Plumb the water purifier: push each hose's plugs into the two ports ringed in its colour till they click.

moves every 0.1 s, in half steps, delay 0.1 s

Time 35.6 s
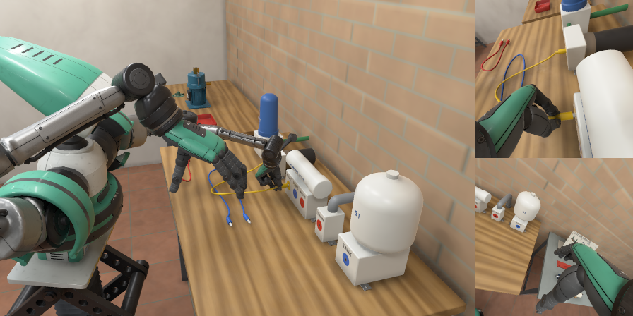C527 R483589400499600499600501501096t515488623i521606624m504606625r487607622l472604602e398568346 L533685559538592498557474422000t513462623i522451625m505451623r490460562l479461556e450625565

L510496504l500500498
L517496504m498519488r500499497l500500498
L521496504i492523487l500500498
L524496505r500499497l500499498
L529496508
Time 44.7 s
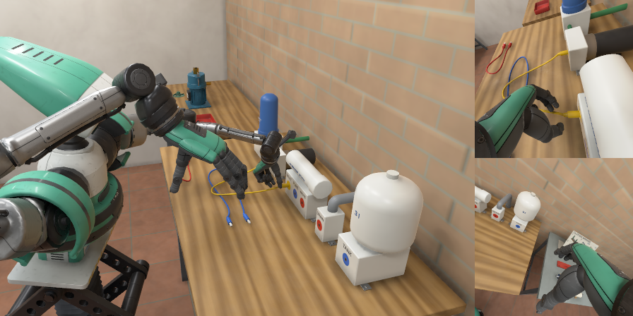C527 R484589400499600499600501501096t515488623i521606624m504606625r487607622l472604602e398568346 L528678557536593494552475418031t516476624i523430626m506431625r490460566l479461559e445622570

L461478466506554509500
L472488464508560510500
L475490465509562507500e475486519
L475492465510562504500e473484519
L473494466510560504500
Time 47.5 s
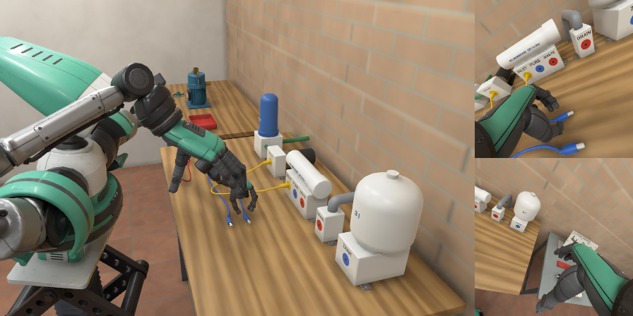C527 R483589400499600499600501501096t515488623i521606624m504606625r487607622l472604602e398568346 L503687526510599489409504458026t516474624i523433625m506432625r490460566l479461559e421621584

L502528499t499503501i500498501m500498501r500500501l500500501
L500522500
L499512498r500500501
hold
hold
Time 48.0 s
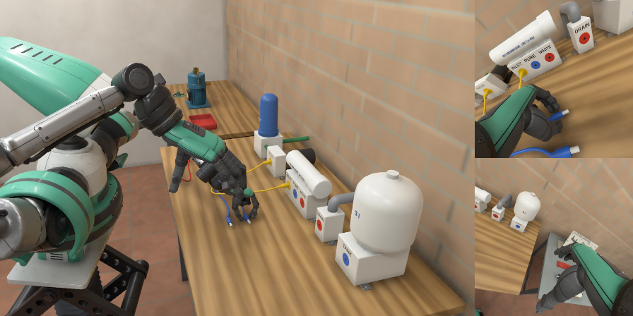C527 R483589400499600499600501501096t515488623i521606624m504606625r487607622l472604602e398568346 L504693525511599490410506458024t514472624i523433626m506432625r490460566l478461560e424622582

Lt501503501
Lt501500501i500504500m500503500
L498502501t501497501i500506500m500505500
L499500498i500506500m500505500
Lt501496500i500506500m500505500
Lt500495500i500506500m500505500
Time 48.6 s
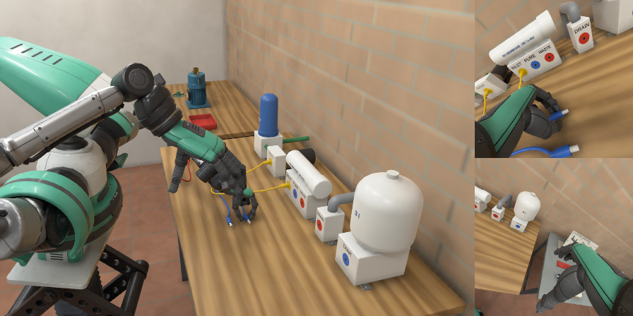C527 R483589400499600499600501501096t515488623i521606624m504606625r487607622l472604602e398568346 L504693525511599490410506458017t515470625i524439626m506437625r490460566l478461560e424622583

Lt500495500i500507500m500505500
L499500503t500499500i500502499m500505500
L499496503t501495498i499504498m500502499
L500488500t501487496i499507497m500504497r500500498l501499498
L500468500t502479493i498510497m499507496r500500497
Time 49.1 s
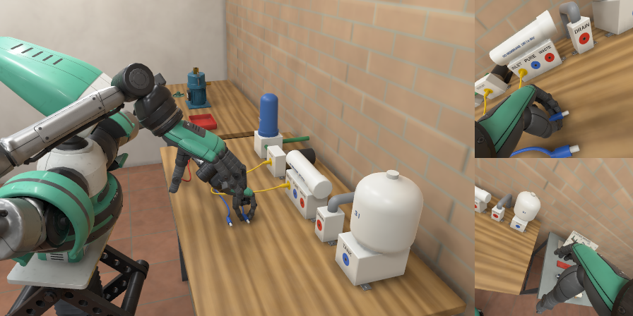C527 R483589400499600499600501501096t515488623i521606624m504606625r487607622l472604602e398568346 L504692525511599490410506458011t515468625i524443626m507442625r490460566l479461559e423622583

L501448502498498501500t502478492i498511496m499509496r500500497l501500497
L507438506496488501500r500500497l501500497
L512440508495478504500i498512496r500500497
L518460512493470505500t503480493r500500497l500500498
L520482513491466504500m499510495r500500497l500500498
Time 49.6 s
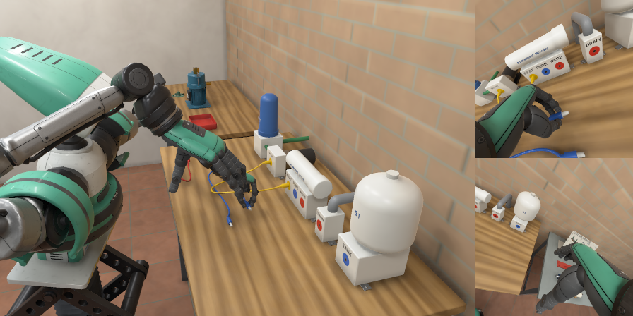C527 R483589400499600499600501501096t515488623i521606624m504606625r487607622l472604602e398568346 L506679527511599488415503447009t514466624i525443626m506441626r490460561l479460556e423619583

L520494513491466504500
L519498514491466504500r500499497l500499498
L519500514492464501500
L519500514492464501500e522498491
L519500514492466501500t504480493m500510495r500499499l500499498
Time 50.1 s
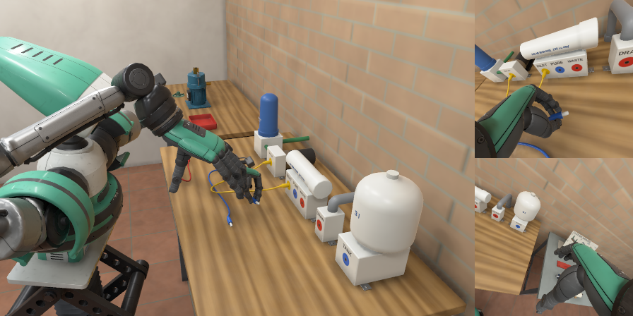C527 R483589400499600499600501501096t515488623i521606624m504606625r487607622l472604602e398568346 L512678531514597482439494421009t514467624i525444626m506441625r490459557l478460553e430620580

L519498514492466501500
L517500515491466499500
L519500514491466499500r499499499
L519500514491466499500
L518498512490464497500
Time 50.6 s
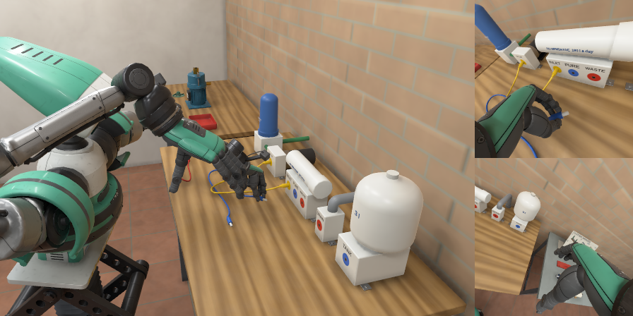C527 R483589400499600499600501501096t515488623i521606624m504606625r487607622l472604602e398568346 L517678534520596480466487407009t514467624i525444626m506441625r490458556l478459551e436621577

L516498513490464497500
L516500513492466497500
L516500513492466497500
L518500512491466495500e515498490
L518500512491466495500
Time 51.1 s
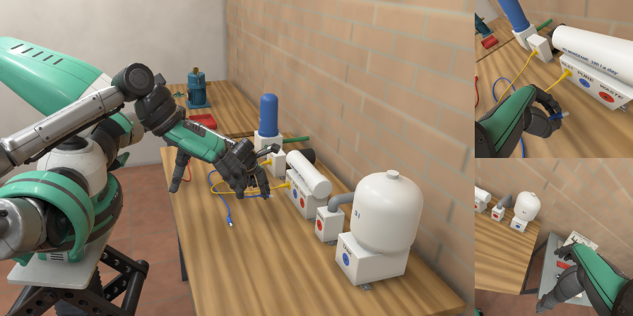C527 R483589400499600499600501501096t515488623i521606624m504606625r487607622l472604602e398568346 L521678537529593480494480402009t514467624i525444626m506441625r490458556l478459551e439623574

L518500512491466495500
L520504513493466494500
L528506515494468496500t505480493i496512495r500499500
L536512515496476495500
L542518513497484497500
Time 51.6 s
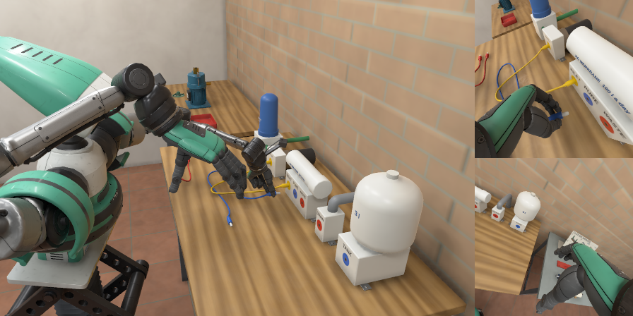C527 R483589400499600499600501501096t515488623i521606624m504606625r487607622l472604602e398568346 L528679541539591484522474406009t514467624i524444626m506441625r490458556l478459551e444624571

L537520511499492498500
L527514508
L515508505
hold
hold
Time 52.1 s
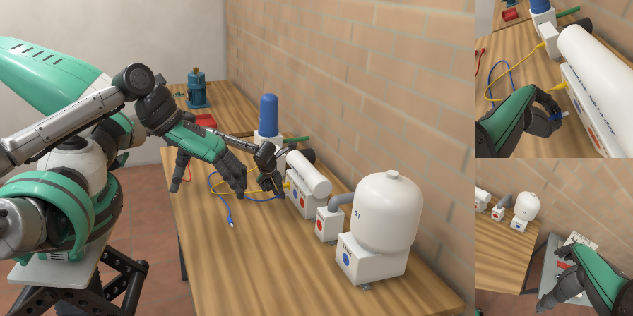C527 R483589400499600499600501501096t515488623i521606624m504606625r487607622l472604602e398568346 L535683543541590485526473408009t514467624i523443626m506441625r490457556l478459551e448626566

hold
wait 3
L508498503497494503500
L518498508497490508500
L521496509496490510500
L518496508496490510500
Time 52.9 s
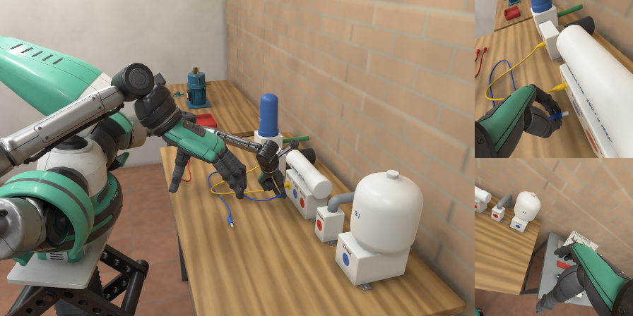C527 R483589400499600499600501501096t515488623i521606624m504606625r487607622l472604602e398568346 L537683545538591486532472409009t514467624i523443626m506441625r490457556l478459551e451626563

L513496506
L510498503
L507500501
L507500501
L510498503
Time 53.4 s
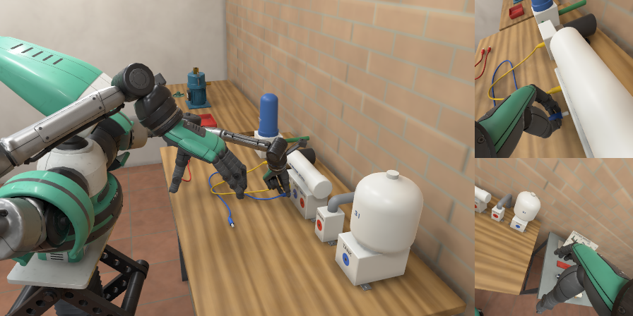C527 R483589400499600499600501501096t515488623i521606624m504606625r487607622l472604602e398568346 L540683546536592485536472411009t514467624i523443626m506441625r490457556l478459551e454626560

L510498503
hold
L504498500500500500500
hold
hold
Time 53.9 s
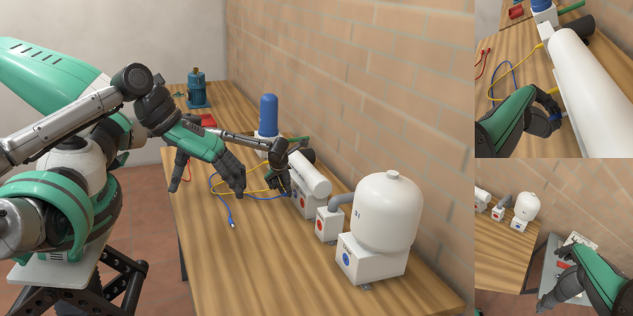C527 R483589400499600499600501501096t515488623i521606624m504606625r487607622l472604602e398568346 L541683546535592485536472411009t514466624i523443626m506441625r490457556l478459551e455626559

L497500499
L493500499
L493502499
hold
L500500500
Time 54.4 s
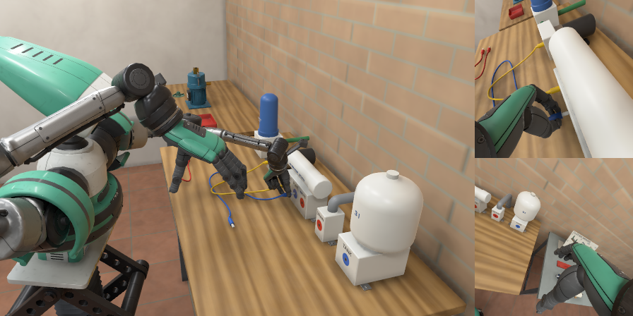C527 R484589400499600499600501501096t515488623i521606624m504606625r487607622l472604602e398568346 L540683546535592485536472411009t514467624i523443626m506441625r490457556l478459551e454626560

L503498501
L506498500
L507500501e507492495
L505500502
hold
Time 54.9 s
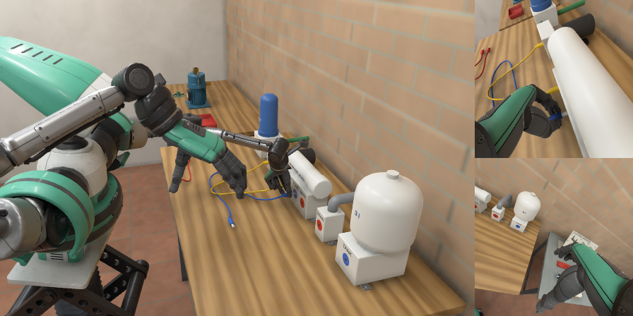C527 R483589400499600499600501501096t515488623i521606624m504606625r487607622l472604602e398568346 L541683546535593485536472411009t514467624i523444626m506441625r490457556l478459551e455625559

hold
hold
L497500499
L492498497
L493498499
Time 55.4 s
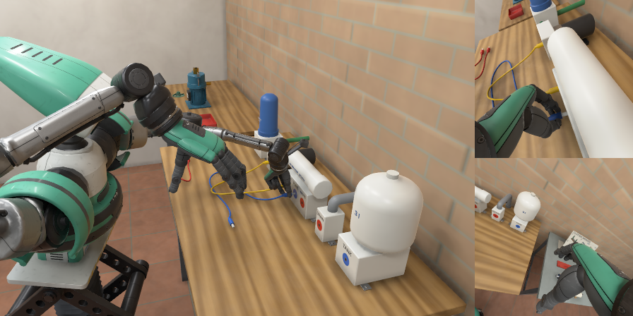C527 R483589400499600499600501501096t515488623i521606624m504606625r487607622l472604602e398568346 L541683546535592485536472411009t514467624i523444626m506441625r490457556l478459551e454625560

L496496501
L501496502
hold
L505498502
L508500503
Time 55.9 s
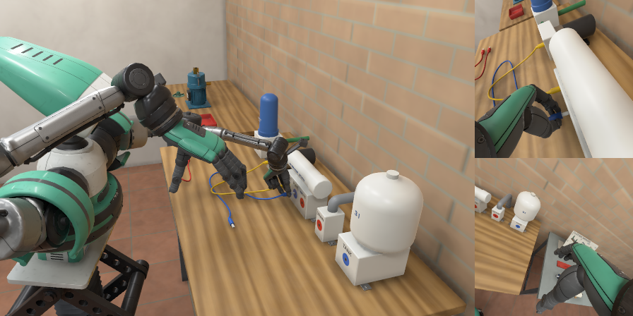C527 R483589400499600499600501501096t515488623i521606624m504606625r487607622l472604602e398568346 L540683546535592485536472411009t514467624i523444626m506441625r490457556l478459551e454625560

hold
L504498500
hold
hold
L485504495501496493500
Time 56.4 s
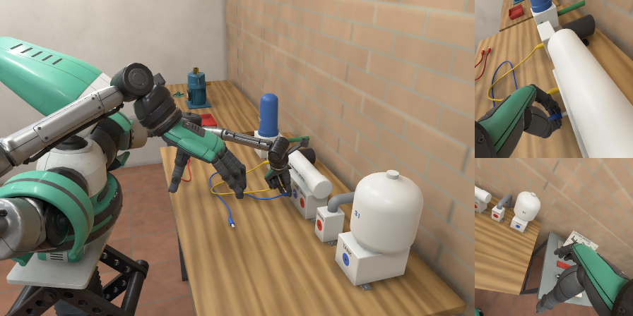C527 R483589400499600499600501501096t515488623i521606624m504606625r487607622l472604602e398568346 L541683546535593485536472411009t514467624i523443626m506441625r490457556l478459551e455625559

L470506490504494488500
L466508490506496487500
L473504492504498490500
L485502495502498495500
hold
